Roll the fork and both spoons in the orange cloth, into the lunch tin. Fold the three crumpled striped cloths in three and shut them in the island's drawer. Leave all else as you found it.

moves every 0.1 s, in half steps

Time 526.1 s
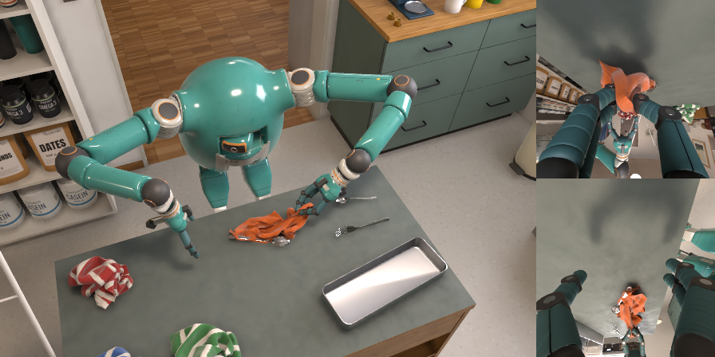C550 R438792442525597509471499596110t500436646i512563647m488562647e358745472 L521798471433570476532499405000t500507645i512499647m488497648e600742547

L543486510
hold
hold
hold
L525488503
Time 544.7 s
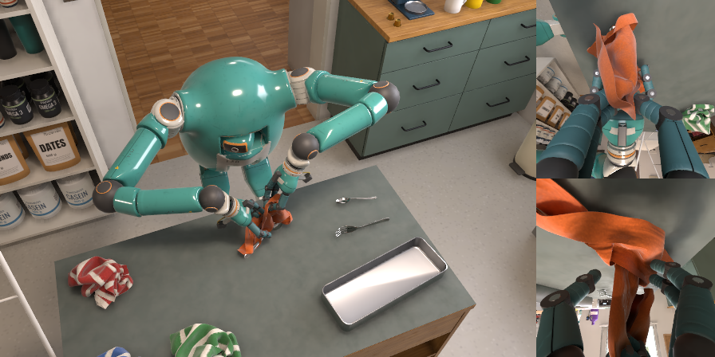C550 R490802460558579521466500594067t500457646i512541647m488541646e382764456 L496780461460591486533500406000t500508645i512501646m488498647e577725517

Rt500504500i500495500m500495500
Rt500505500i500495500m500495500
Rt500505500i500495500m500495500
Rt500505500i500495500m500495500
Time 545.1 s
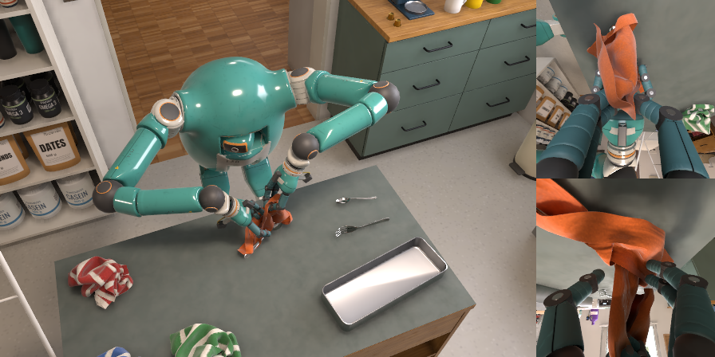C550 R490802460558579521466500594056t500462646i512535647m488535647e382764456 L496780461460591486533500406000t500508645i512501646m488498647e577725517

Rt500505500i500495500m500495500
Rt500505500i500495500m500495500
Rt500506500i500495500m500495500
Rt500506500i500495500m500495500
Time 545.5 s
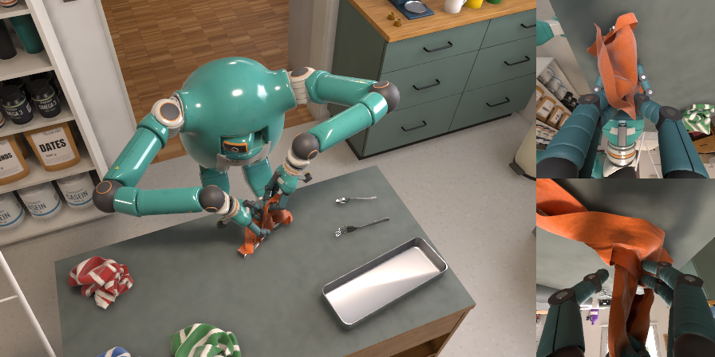C550 R490802460558579521466500594044t500468646i512530647m488530647e382764456 L496780461460591486533500406000t500508645i512501646m488498647e577725517

Rt500506500i500494500m500495500
Rt500506500i500494500m500495500
Rt500506500i500494500m500495500
Rt500506500i500494500m500495500
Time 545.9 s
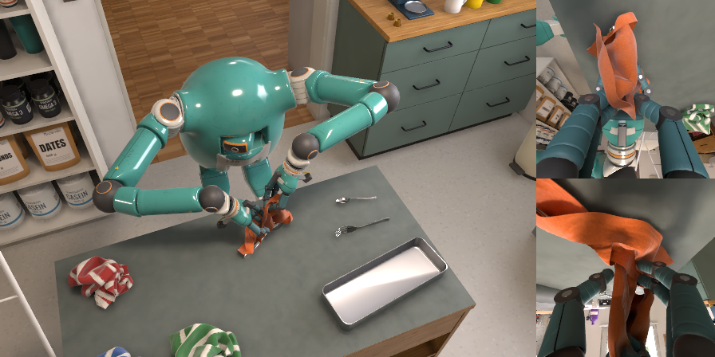C550 R490802460558579521466500594029t500477646i512523647m488523647e382764456 L496780461460591486533500406000t500508645i512501646m488498647e577725517

Rt500506500i500494500m500495500
Rt500506500i500494500m500495500
Rt500506500i500494500m500495500
Rt500506500i500494500m500495500
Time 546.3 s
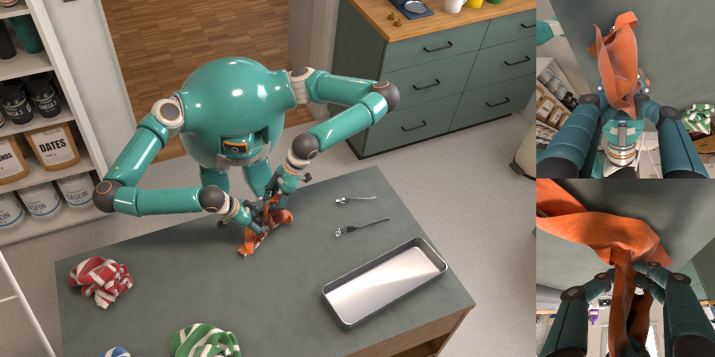C550 R490802460558579521466500594018t500483646i512517647m488518647e382764456 L496780461460591486533500406000t500508645i512501646m488498647e577725517

Rt500506500i500494500m500495500
Rt500506500i500494500m500495500
Rt500506500i500494500m500495500
Rt500506500i500494500m500495500
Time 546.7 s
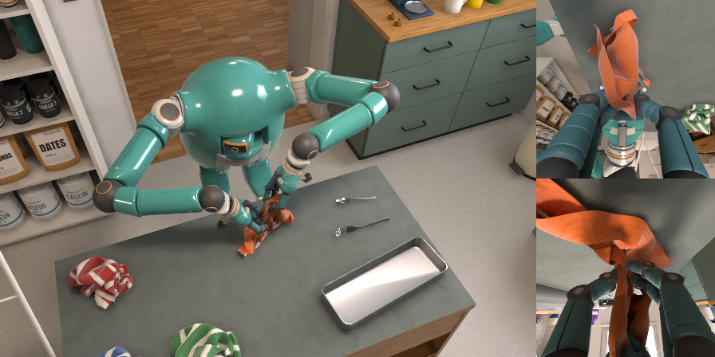C550 R490802460558579521466500594005t500489646i512510647m488513647e382764456 L496780461460591486533500406000t500508645i512501646m488498647e577725517

Rt500507499i500494499m500495500
Rt500507499i500493499m500494500
Rt500505499i500493499m500494500
Rt500502499i500492499m500493499
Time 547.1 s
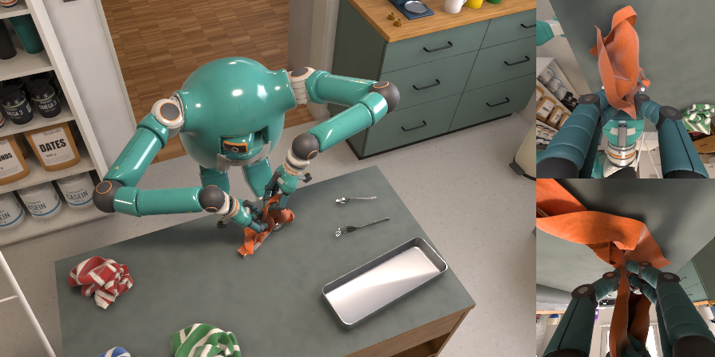C550 R490802460558579521466500594000t500492647i512508648m488510648e382764456 L496780461460591486533500406000t500508645i512501646m488498647e577725517

Ri500497498m500492498
Rm500492499
Rt500514494i500490495m500492496
Rt500526486i500479490m500483490
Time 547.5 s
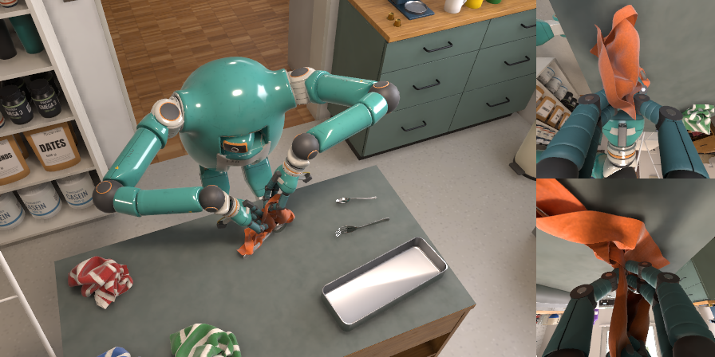C550 R490802460558579521466500594000t500490647i512507648m488506648e382764456 L496780461460591486533500406000t500508645i512501646m488498647e577725517

Rt500536476i500471484m500474484
Rt500537474i500470482m500472483
hold
Rt500536475i500470483
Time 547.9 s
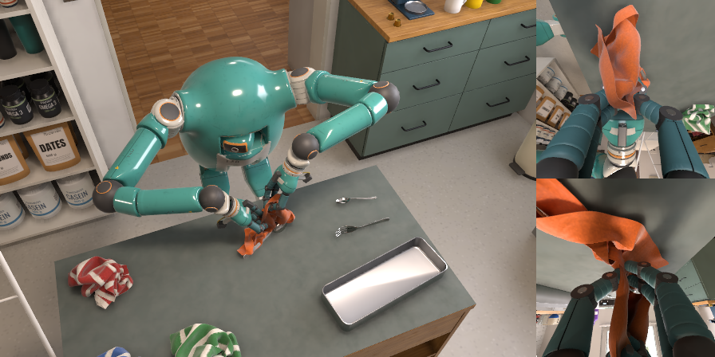C550 R490802460558579521466500594000t500491647i512506647m488507648e382764456 L496780461460591486533500406000t500508645i512501646m488498647e577725517

hold
hold
hold
hold
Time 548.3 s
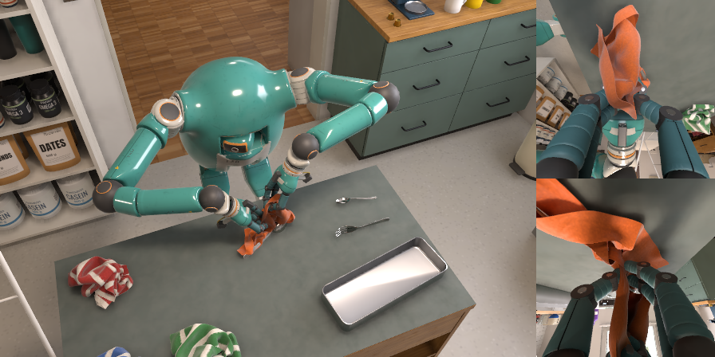C550 R490802460558579521466500594000t500491647i512506648m488507648e382764456 L496780461460591486533500406000t500508645i512501646m488498647e577725517

hold
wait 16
R500498500 L500496500
R500494500 L502492500
R500492500 L502490500
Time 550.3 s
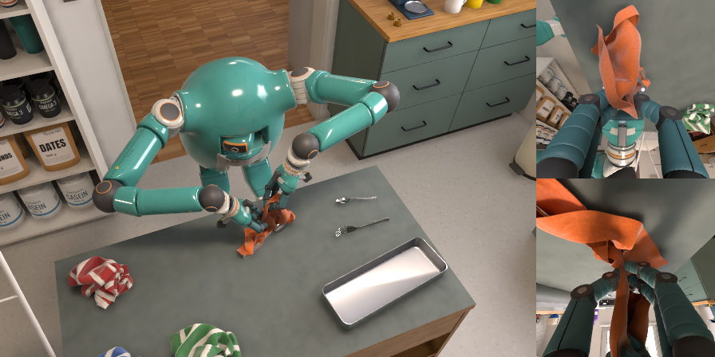C550 R490801460558579521466500594000t500491647i512506648m488507648e382764456 L496780461460591486533500406000t500508645i512501646m488498647e577725517

R500492500 L502490500
hold
hold
hold
hold
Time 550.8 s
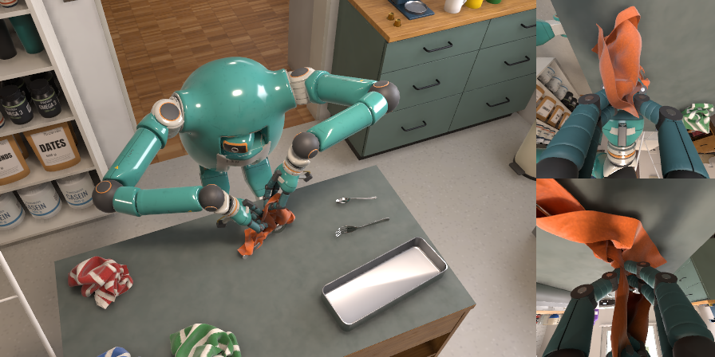C550 R490801460558579521466500594000t500491647i512506648m488507647e382764456 L496779461460591486533500406000t500508645i512501646m488498647e577724517

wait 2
R500494502 L500494502
R500492502 L502492502
R500490502 L502490502
R500488502 L502488502
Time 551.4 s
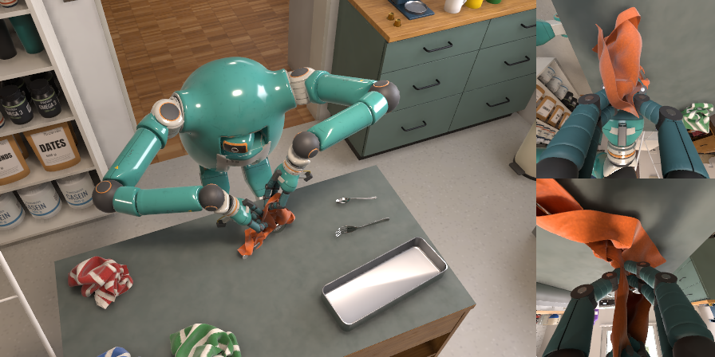C550 R490800460557579521466500594000t500491647i512506648m488507647e382764456 L496778461460591486533500406000t500508645i512501646m488498647e577724517

hold
hold
hold
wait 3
R503488504 L503490504
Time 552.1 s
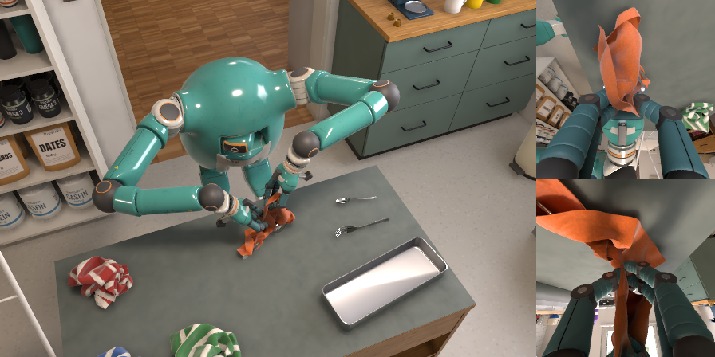C550 R490800460557579521466500594000t500491647i512506648m488507647e382763456 L496778461460591486533500406000t500508645i512501646m488498647e577724517

R503486504 L503488504
R500484502 L503486504
R501482504 L503486504
hold
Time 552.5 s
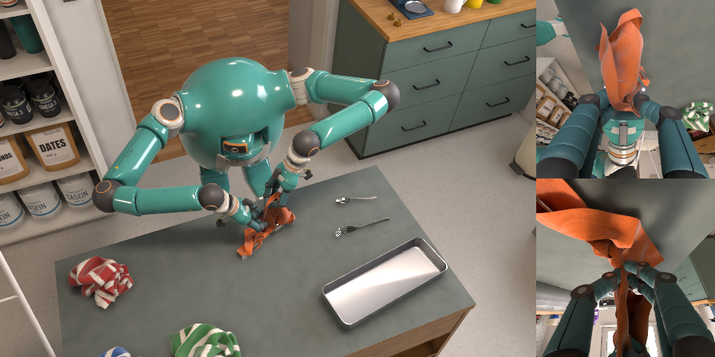C550 R490799460557579521467499594000t500491647i512506648m488507647e382763456 L496777461460591487533500406000t500508645i512501646m488498647e577724517

R503484504
hold
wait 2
R503482506 L505486503
R503480506 L505484503
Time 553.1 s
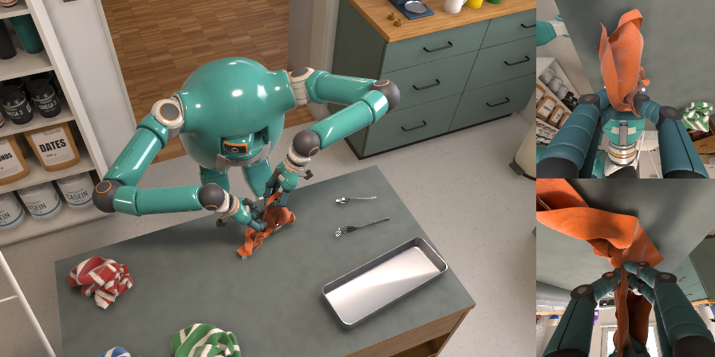C550 R490799460557580521467499594000t500491647i512506648m488507647e382763456 L496777461461591487533500406000t500508645i512501646m488498648e577724517

R503480504 L505482503
R503478504 L503480504
hold
hold
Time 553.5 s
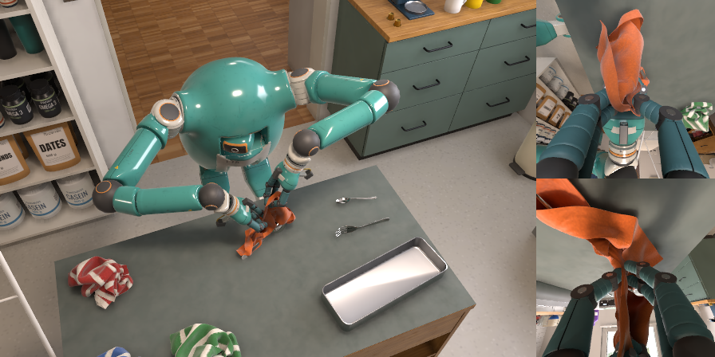C550 R490799460557580521467499594000t500491647i512506648m488507647e382763456 L496776461461591487533501406000t500508645i512501646m488498648e577723517

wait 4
R503478506 L505480503
L505478505
R503476506 L505476505
L505474505
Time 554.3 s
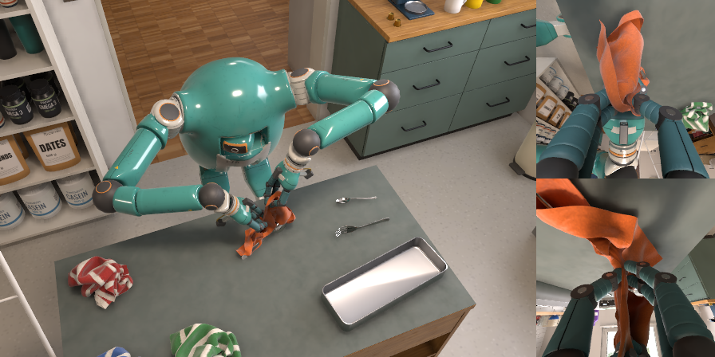C550 R489799460557580521467499594000t500491647i512506648m488507647e382763456 L496776461461591487533501406000t500508645i512501646m488498648e577723518

R503476506
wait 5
R503474507 L505474505
R503472507
Ri500471482
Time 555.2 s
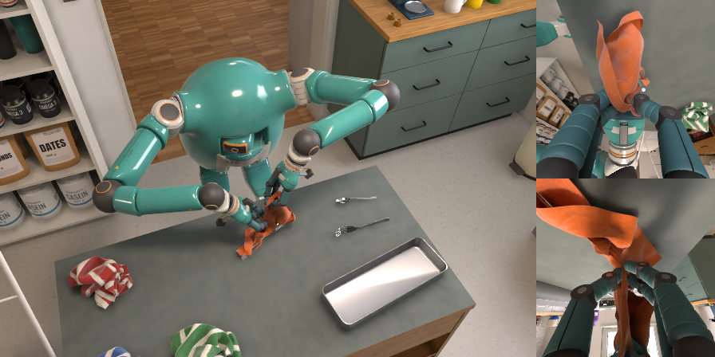C550 R489798459556580521467499594000t500491647i512505648m488506647e383762456 L496776461461591487533501406000t500508645i512501646m488498648e577723518

L505474505
hold
Rt500537474
hold
hold
hold
R503472507 L505472505
hold
L505472505
R503472507
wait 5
R503472507 L505472505
R503470507
hold
hold
hold
R503468507 L505468505
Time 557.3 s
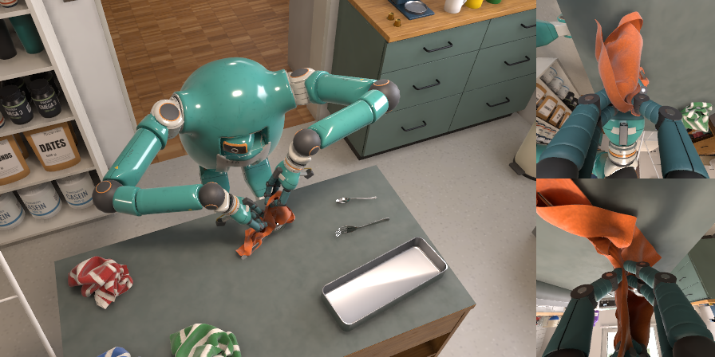C550 R489798459556580521467499594000t500491647i512505648m488506647e383762456 L497775461461591488533501406000t500508645i512500646m488498648e577723518

R503466507 L505466505
R503464507 L505464507
R503464507m500475485 L507462507m500528481
hold
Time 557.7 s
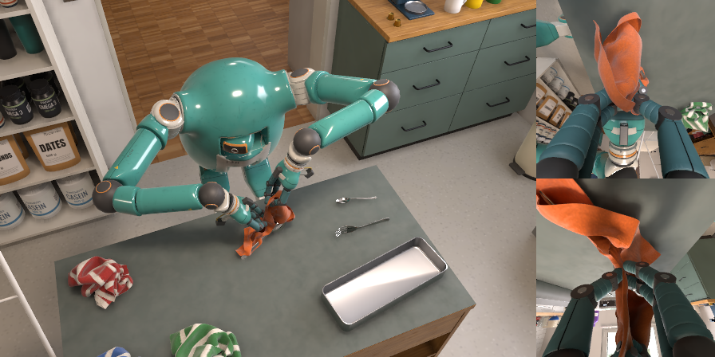C550 R489797459556580521467498594000t500491647i512504648m488504646e383762456 L497775461461591488533501406000t500508645i512500646m488497648e577723518

hold
hold
hold
hold
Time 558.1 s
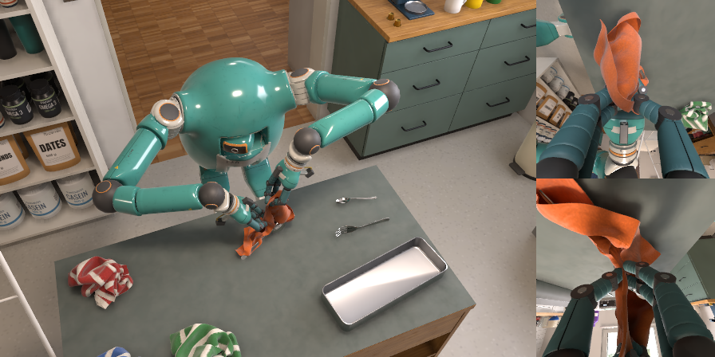C550 R489797459556580521467499594000t500491647i512504648m488504646e383762456 L497774461461591488533501406000t500507645i512500646m488498648e577723518

hold
R504464509 L505466507
R504462509 L507464507
R503460507 L507462507
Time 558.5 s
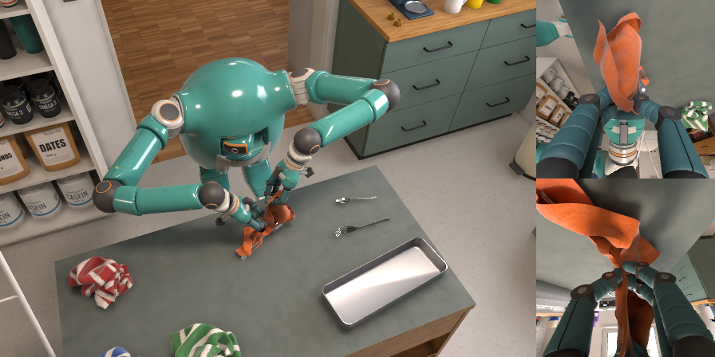C550 R489797459556580521467498594000t500491647i512504648m488504646e383762456 L497774461461591488533502406000t500507645i512500646m488498648e577723518

R503458507 L507460507e500480512
hold
hold
hold
L507462507
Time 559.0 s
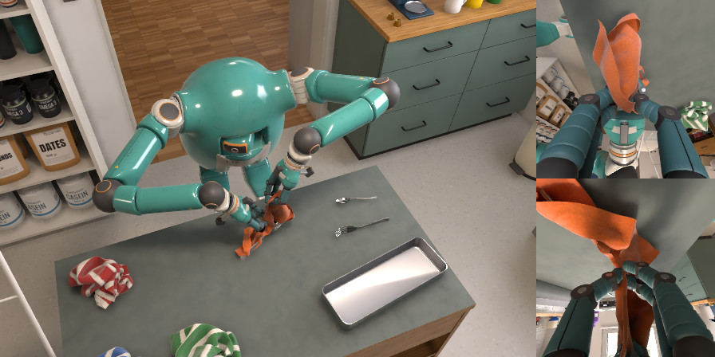C550 R489797459556580521467498594000t500490647i512504648m488504646e383761456 L497774461461591488533502406000t500507645i512500647m488498648e577721518

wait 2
R504458509 L507458507
R504456509 L507456507
L507456507
hold
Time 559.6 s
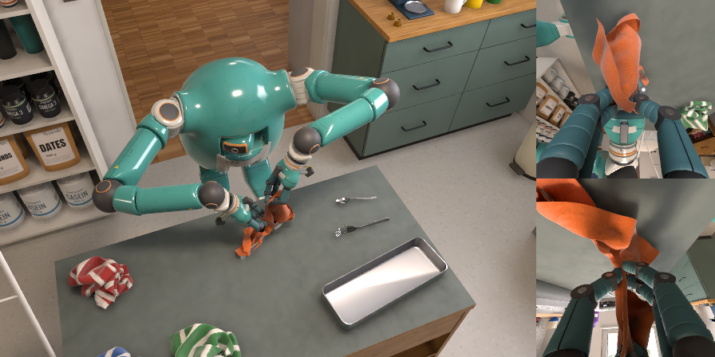C550 R489797459555581521467498594000t500490648i512504648m488504646e383761456 L497773461461591488533502406000t500507645i512500647m488498648e576721518

hold
hold
hold
hold
R506456509
R506454509 L510456508
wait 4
R504454509 L508456509
hold
hold
L507456507i500525483
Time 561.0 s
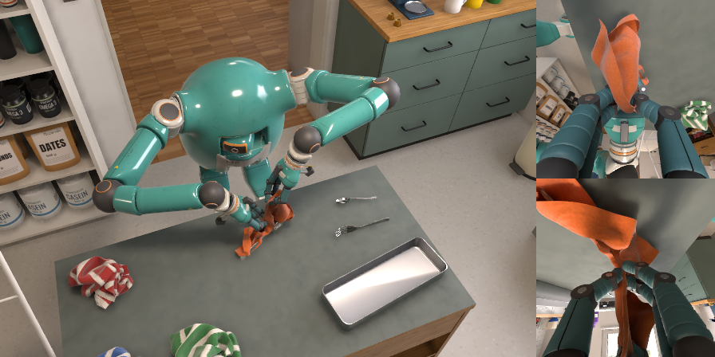C550 R489797459555581521467498594000t500490648i512503647m488504646e383761456 L497773461461591488533502406000t500507645i512500647m488498648e577721518

hold
hold
hold
hold
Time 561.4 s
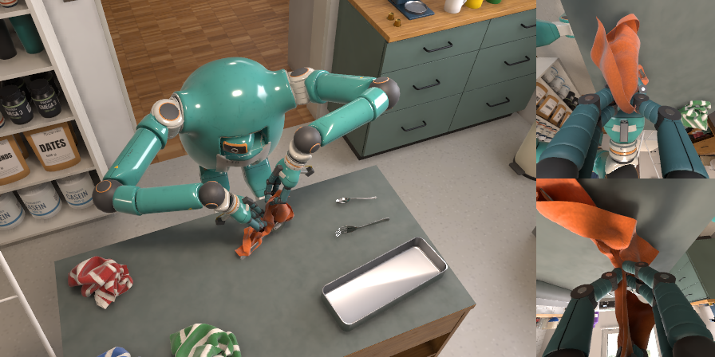C550 R489797459555581521467498594000t500490648i512503647m488504646e383761456 L497773461461591488533502406000t500507645i512500647m488498648e576721518

hold
hold
R506452509 L510456508
hold
L508456509
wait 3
R506460509 L507466507
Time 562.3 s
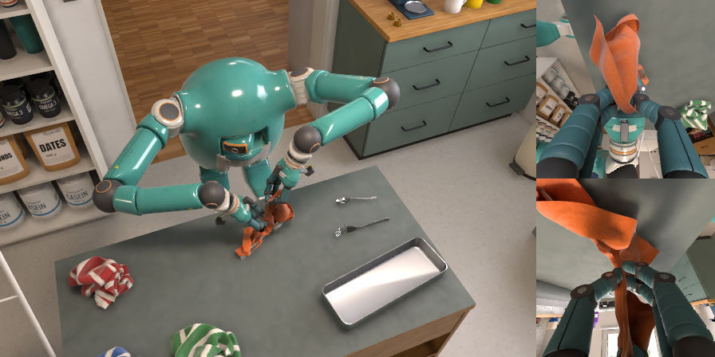C550 R489797459555581521467498594000t500490648i512503647m488504646e383761456 L497773461461591488533502406000t500507645i512500647m488498648e577721518

R506468509 L505474507
R504472509 L505482507
R503478507 L505488505
R505484507 L503494504
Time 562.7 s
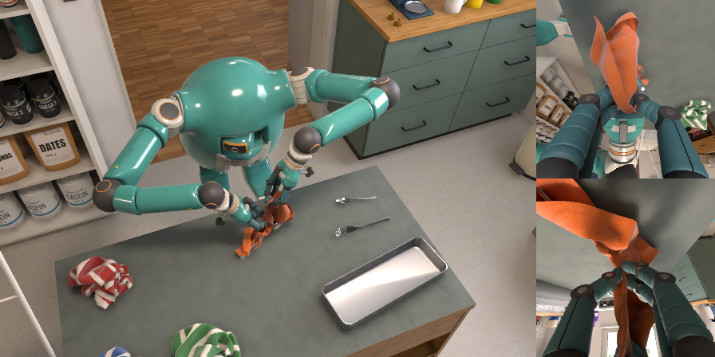C550 R489797460556580521467499594000t500490648i512503647m488504646e383762456 L497774461460591487533501406000t500507645i512500647m488498648e577722518

R505490507 L501500504
R503496506 L501506504
R503502504t500538474 L501510504
R502506502 L500514502
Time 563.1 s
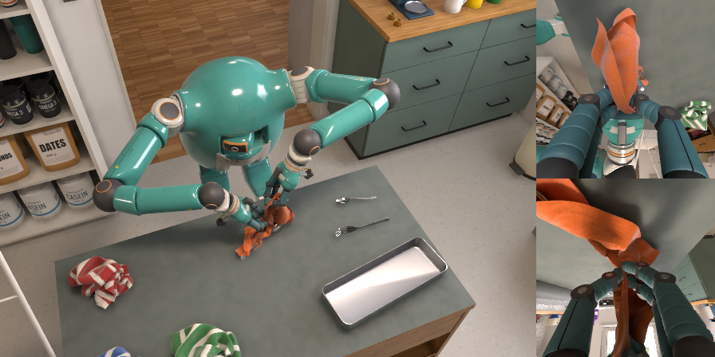C550 R490799460557579521466500594000t500491647i512503647m488504646e382763456 L496776461460591486533500406000t500507645i512500647m488498648e577723518

R502508502 L498516502
R500506502 L498510502
hold
R500498500
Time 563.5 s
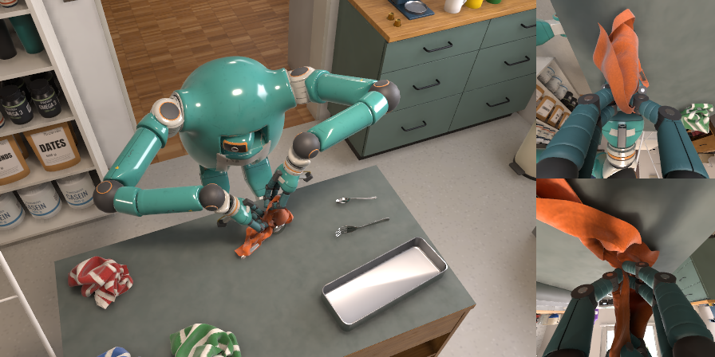C550 R490800460558579521466500594000t500492647i512503647m488503646e382764456 L496779461460591486533500406000t500507645i512500646m488498648e577724517

hold
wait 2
R500496500 L502494500
R500494500 L502492500
hold
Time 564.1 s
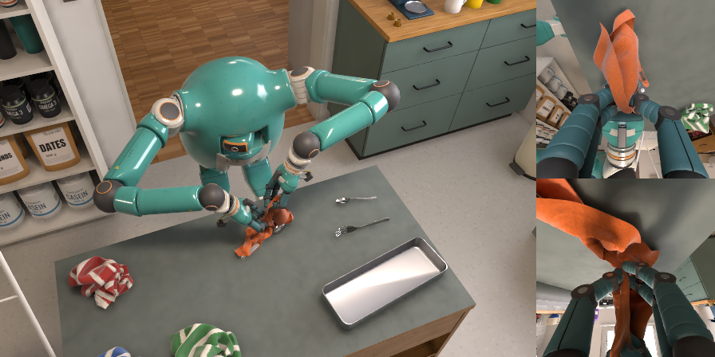C550 R490800460558579521466500594000t500492647i512503647m488503646e382764456 L496779461460591486533500406000t500507645i512500646m488498648e577724517

hold
hold
hold
hold
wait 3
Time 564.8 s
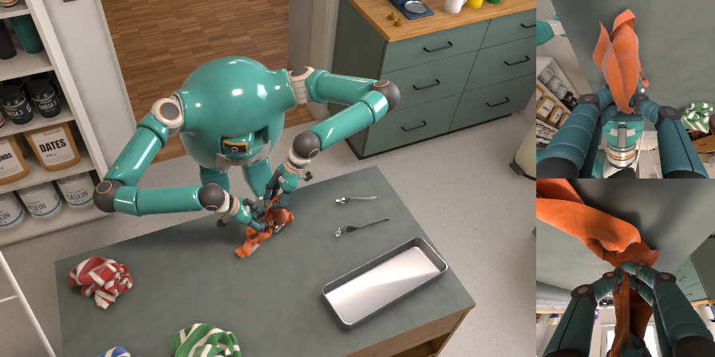C550 R490800460558579521466500594000t500492647i512503647m488503646e382764456 L496779461460591486533500406000t500507645i512499646m488498648e577724517

R504500501498500509500 L511502504497500507500
R506500501493500518500 L520506508495500515500
R510502500492500522500 L527510511495500517500
R508502500492500522500 L527512511495500517500
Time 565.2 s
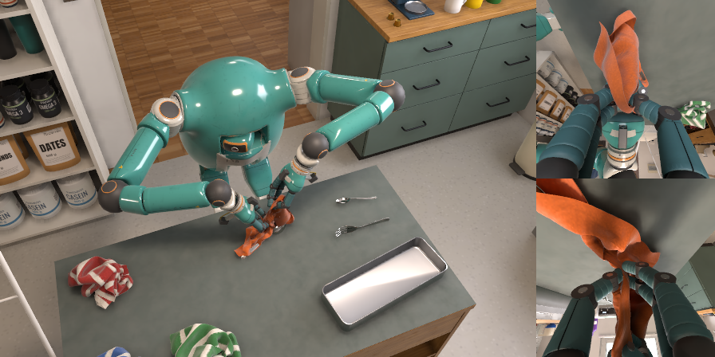C550 R491800460549586517467500594000t500492647i512503647m488503646e388761454 L499780463453587483533500406000t500507645i512499646m488498647e583728522

R506504501492500522500e544474487 L522512510493500518500
R508502500492500522500 L522512510493500518500
R509502502492500522500 L524514510493500518500
R509504502494500520500 L526518509495500517500
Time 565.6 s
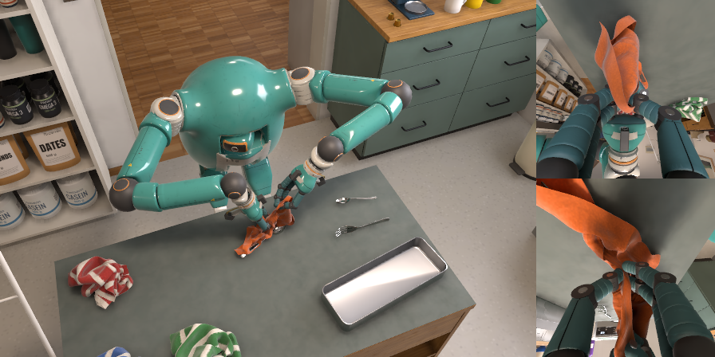C550 R492801460532594511467500594000t500492647i512503647m488503646e400756451 L505784465441578479533500406000t500507645i512499647m488498647e592735532

R509504502494500520500 L524518508495500517500
R507504503494500520500 L524518508493500516500m500527483
R509504502494500520500 L524520510495500515500
R509506502492498520500 L524522508495500515500
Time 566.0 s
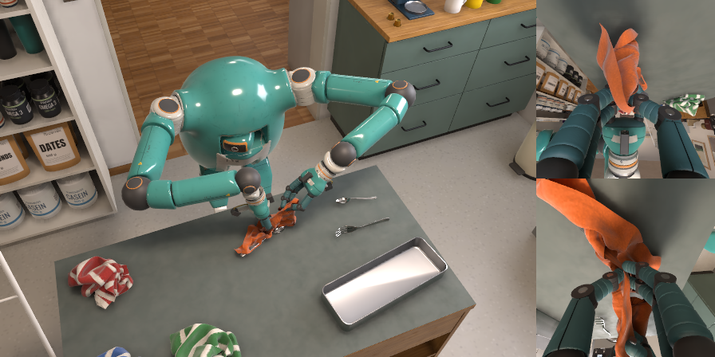C550 R494802461520598507467500594000t500492647i512503647m488502646e408753450 L509788466433570476533500406000t500507645i512499647m488498647e596740537

R509506504492498520500 L524524508495500515500
R509504504494500520500 L524526508495500515500
R509506504494500520500 L524526508495500515500
R509506504493500518500 L522526508495500515500
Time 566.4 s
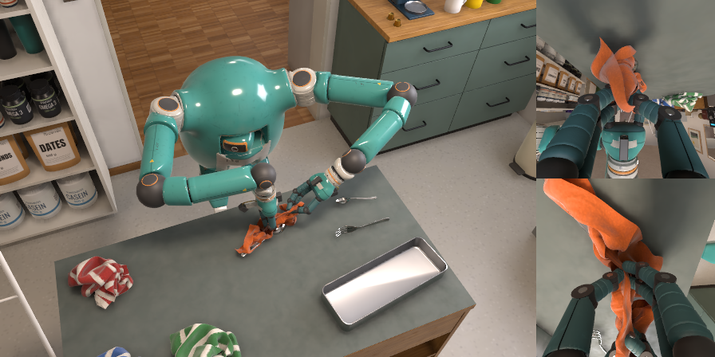C550 R495803461505600502466500594000t500492647i512503646m488502646e418751451 L514793468425561474533500406000t500507645i512499647m488499647e600747544

R507504503496500511500 L515516505
R502502500 L508506500
hold
L502500502500500500500
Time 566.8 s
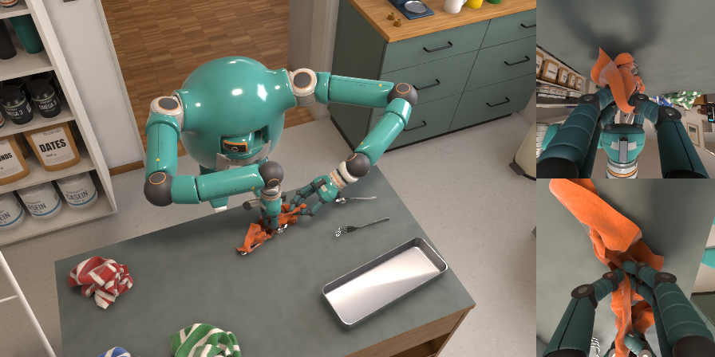C550 R496804461500600500466500594000t500492647i512503646m488502646e422750451 L515795468423557473533500406000t500507645i512499647m488499647e601749546

hold
hold
hold
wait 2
R502500502 L506498501
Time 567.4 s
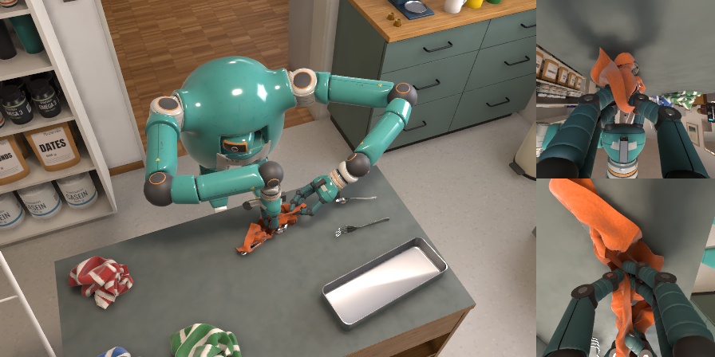C550 R496804461500600500466500594000t500492647i512503646m488502646e422750451 L515795468423557472533500406000t500507645i512499647m488499647e601749546

R506498501 L509498502
R507498503 L511496504
R507496503 L511496504
hold
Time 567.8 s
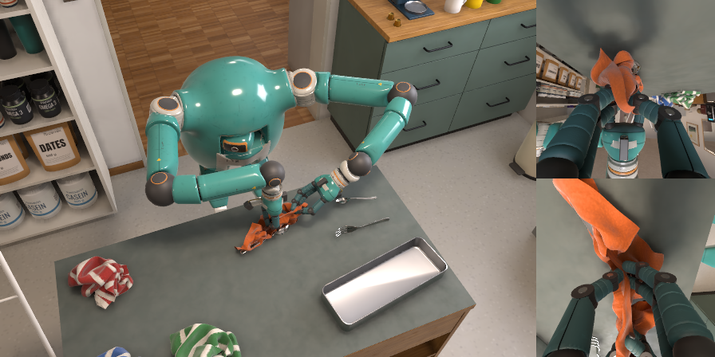C550 R497803462500600500467500594000t500492647i512503646m488502646e423750451 L516795469423557473533500406000t500507645i512499647m488499647e601749547

R504498501
hold
hold
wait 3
R507496503 L509498502
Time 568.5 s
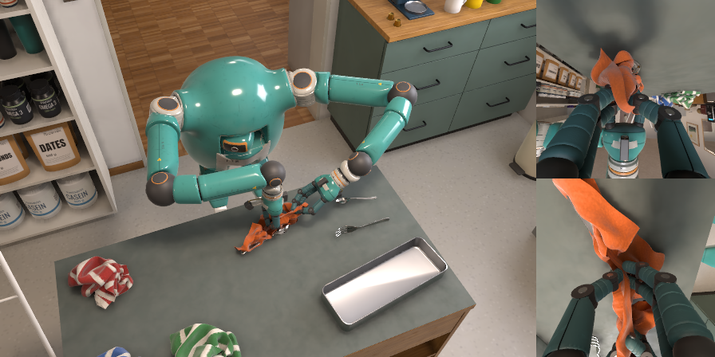C550 R497803462499600500467500594000t500492647i512503646m488502646e423750451 L516794469423557473533500406000t500507645i512499647m488499647e601749548

R509496504 L511498504
R511494506 L513498504
R511494506 L513496504
R511494504
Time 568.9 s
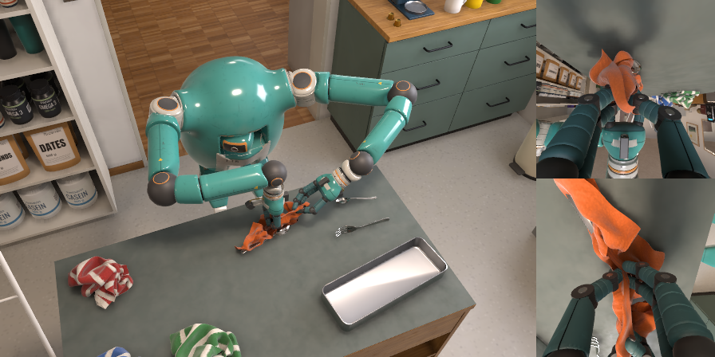C550 R498803462499600500467500594000t500492647i512503646m488502646e425750451 L517794469423557473533500406000t500507645i512499647m488499647e601748549

hold
hold
hold
R513492506 L511498504
R516490507 L515496505
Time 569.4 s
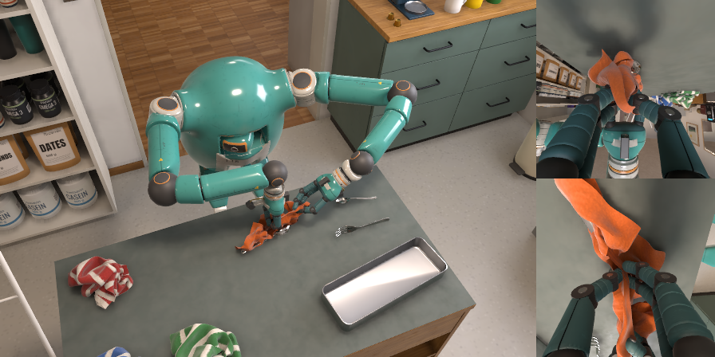C550 R498803462498600500467500594000t500492647i512503646m488502646e425750451 L518794469423557473533500406000t500507645i512499647m488499647e601748549

R518488509 L515494505
R518488509 L515494505
R518488509 L515496505
R518488509
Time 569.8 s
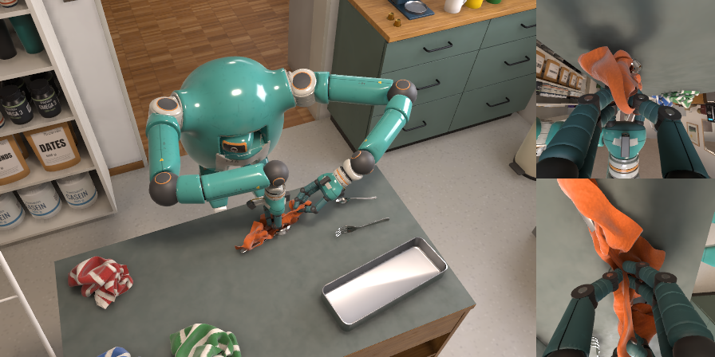C550 R498803462498600499467500594000t500492647i512504647m488503646e426750452 L518794470423557473533500406000t500507645i512499647m488499647e602748550

hold
hold
hold
hold
R520486510 L517496505
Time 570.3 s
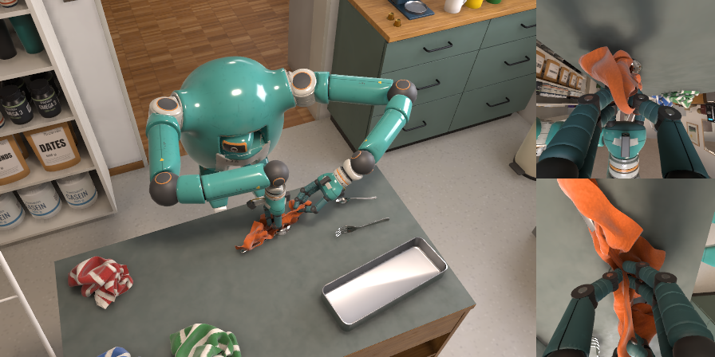C550 R498803462498600499467500594000t500492647i512504647m488503646e426750452 L518794470423557473533500406000t500507645i512499647m488499647e602748550

R522486510 L519494504
R527484511 L522494506
R527482511 L522494506
L520494506
